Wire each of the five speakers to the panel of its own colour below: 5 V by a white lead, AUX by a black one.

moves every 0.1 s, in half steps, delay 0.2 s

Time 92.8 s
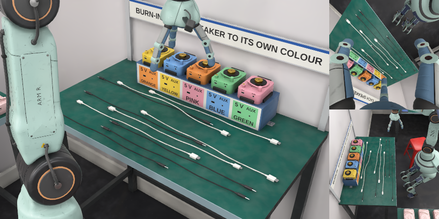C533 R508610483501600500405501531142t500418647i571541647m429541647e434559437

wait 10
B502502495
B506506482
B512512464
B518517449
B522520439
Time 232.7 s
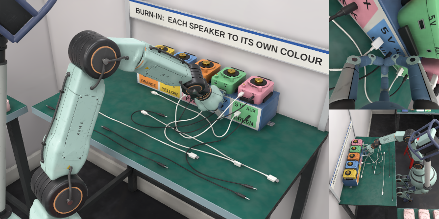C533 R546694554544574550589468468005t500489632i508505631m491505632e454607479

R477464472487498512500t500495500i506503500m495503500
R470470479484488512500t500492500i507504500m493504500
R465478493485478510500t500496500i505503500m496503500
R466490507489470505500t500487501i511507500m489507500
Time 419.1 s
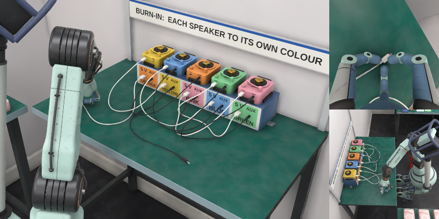C533 R419705581475590536547479586019t500483633i515509632m485509633e441605483

hold
Rt500505500i496498500m503497500
hold
Ri496498500
Rt500504501i496497500m503498501
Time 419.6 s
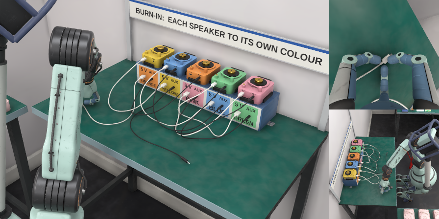C533 R419706581476590536547478586013t500487632i513508633m487508632e441605483

Rm503498501
Rt500501500i498499499m501499500
Rt500502498i496498497m504497497
R498502501t500504496i494497495m506496495
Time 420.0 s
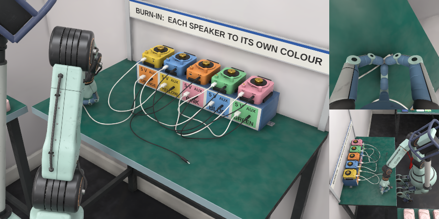C533 R419706581476590536547478586006t500490633i509505632m490506633e441605483

Rt500503498i497498498m504497497
Rt500503498i499499500
Ri498499500
hold
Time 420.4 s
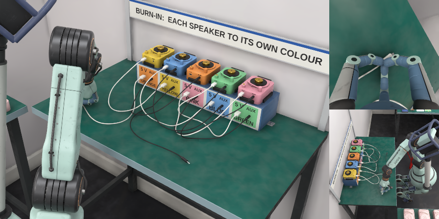C533 R419706581475590536547478586002t500490632i506503629m492506631e441605483

R500502500m503497498
hold
hold
Rt500504498i497499499m504497497
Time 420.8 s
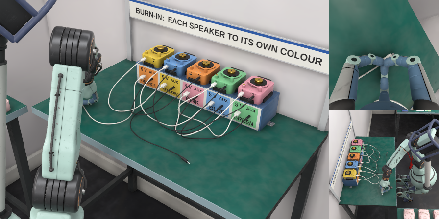C533 R419706581476590536547478585002t500490632i506503630m492505631e441605483

R500498500i497498499m505496497
R500492500t500505497i496498498m506496496
R502482499i497498499m505496497
R502472496t500504498i498499499m504497497
R502466496
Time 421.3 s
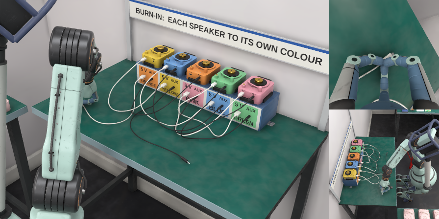C533 R419705581475590536547479586001t500491632i505503630m492505632e441605482

R502466496
R503474498
hold
hold
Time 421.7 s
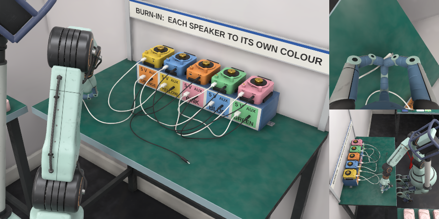C533 R420698580476590536547478585001t500491632i505504630m492506632e441604478

R500500500
hold
R504490495
R508476487
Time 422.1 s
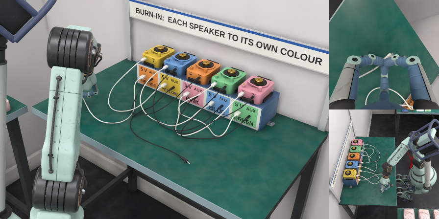C533 R420697580476590536547478585001t500491632i505504630m492506632e441604478

R518454477
R531434468501502502500
R548430468501510502500
R567438474500518500500
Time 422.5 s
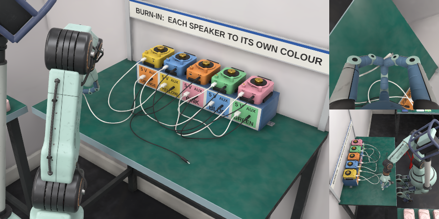C533 R424687575475590537548478585001t500491632i505504630m492506632e442602469

R582456483499526498500t500504497i497498498m505496496
R593474492499532498500t500505497i496497498m506496496
R598486499499536498500i495497497m507495495
R599492500499536498500
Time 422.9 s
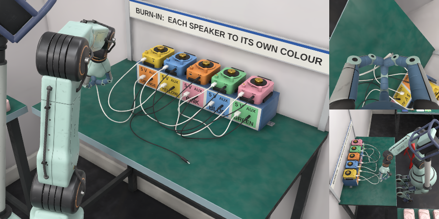C533 R441677571482590541563478575001t500491632i505504630m492506632e440600461

R597494502500536497500
R597494502501538494500
R599492500503538493500
R595492498503536490500
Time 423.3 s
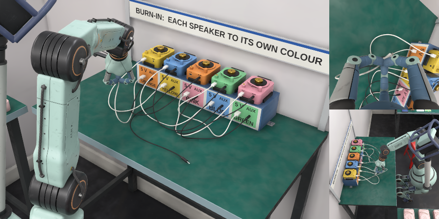C533 R464675571495590544581477555000t500491632i505503631m492505632e439600462

R596490497506536488500
R594490497507536485500
R591490496507534485500
R593490495506534484500
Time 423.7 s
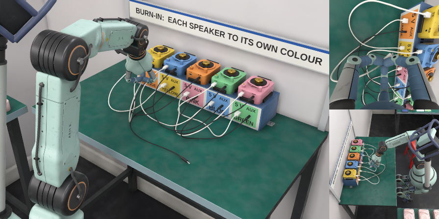C533 R485673570514588546590469531000t500491632i505503631m492505632e439600464

R591492496506534484500
R589492497506532484500
R578504506507526485500
R560524521509516489500
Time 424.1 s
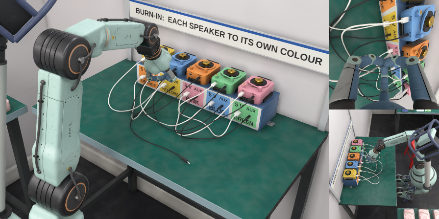C533 R505670568534583544591459507000t500491632i505503631m492505632e440601467

R539532531507506493500
R527526530505500497500
R515512521i496497498m506496496
R507504510502500499500t500504497i497498498m505497496
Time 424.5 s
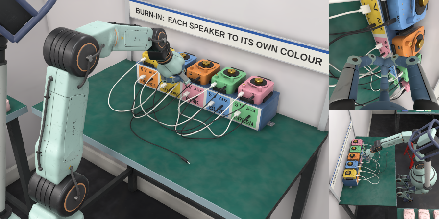C533 R515675574541579545589454499000t500491632i505503631m492505632e444603474

hold
hold
R505500504499502491500
R510500510497502485500
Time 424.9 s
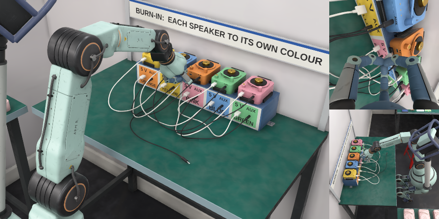C533 R516676575542578546589454498000t500491632i505503631m492505632e445603475

R508500511
R506500508
R505500506
R505500506
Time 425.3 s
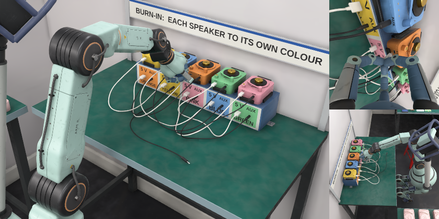C533 R518676577547576544585448498000t500491632i505503631m492505632e446604477

R505500506
R503500505500502500500
R502500503500506500500
R501500504500512500500
